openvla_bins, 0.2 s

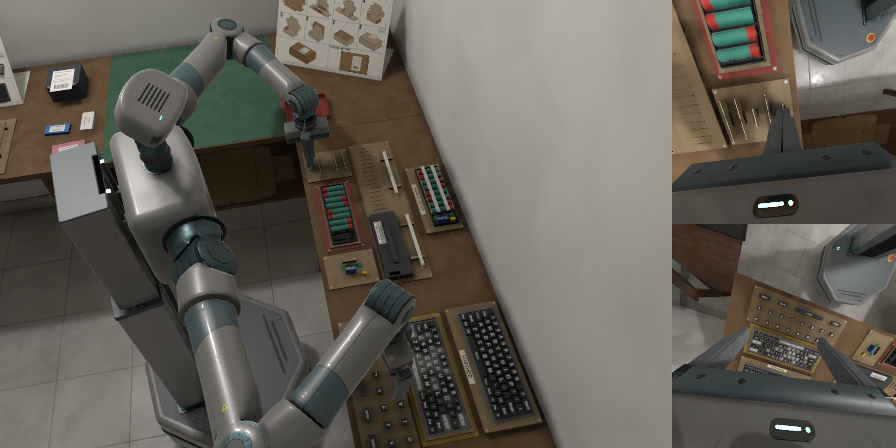R 102 294 1202, 3 60 80, -37 -73 57, 128. L -83 -197 1851, 4 60 80, -98 17 -8, 0. Base. Camera 2191, -4 -60 -80

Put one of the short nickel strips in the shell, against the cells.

128 128 128 128 128 128 255 128 122 120 128 128 128 0 128 128 128
